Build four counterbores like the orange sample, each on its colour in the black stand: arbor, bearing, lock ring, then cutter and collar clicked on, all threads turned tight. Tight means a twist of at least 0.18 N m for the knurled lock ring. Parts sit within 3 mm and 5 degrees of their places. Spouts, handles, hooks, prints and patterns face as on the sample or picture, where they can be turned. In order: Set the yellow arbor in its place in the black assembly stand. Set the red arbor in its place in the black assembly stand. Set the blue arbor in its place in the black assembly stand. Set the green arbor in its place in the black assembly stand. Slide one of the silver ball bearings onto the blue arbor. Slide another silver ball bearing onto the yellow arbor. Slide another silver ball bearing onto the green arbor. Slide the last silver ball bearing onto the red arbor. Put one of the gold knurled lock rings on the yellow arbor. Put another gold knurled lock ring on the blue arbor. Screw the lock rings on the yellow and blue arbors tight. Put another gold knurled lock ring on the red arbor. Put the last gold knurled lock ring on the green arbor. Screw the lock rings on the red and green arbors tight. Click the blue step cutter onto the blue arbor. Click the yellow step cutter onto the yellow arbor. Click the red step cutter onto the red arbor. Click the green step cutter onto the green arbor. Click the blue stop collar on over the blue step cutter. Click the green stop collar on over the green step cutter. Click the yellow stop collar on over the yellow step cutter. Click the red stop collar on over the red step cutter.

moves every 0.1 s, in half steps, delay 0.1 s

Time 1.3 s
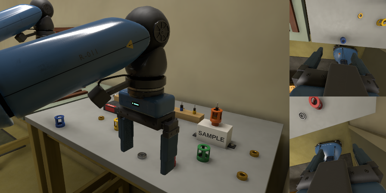C517 R495557338500600500572500430094e433511290 L408538445500600500572500430094e361503385

hold
R502496509
R504490522500500500460
R508482542500500500460
R511474562500500500460
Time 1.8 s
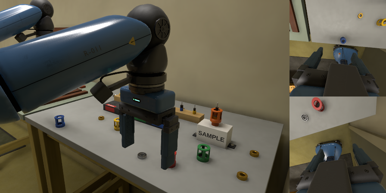C517 R495556340500600500572500430094e434511291 L408538445500600500572500430094e361502385

R511472568
R510472564500500500468
R510476551
R508484536
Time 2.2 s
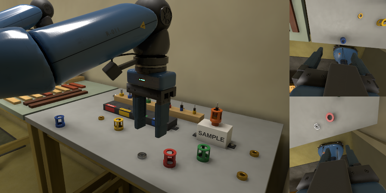C517 R498549356500600499572500430046e440506301 L408538445500600500572500430094e361502385

R503490520
R500496506
hold
hold
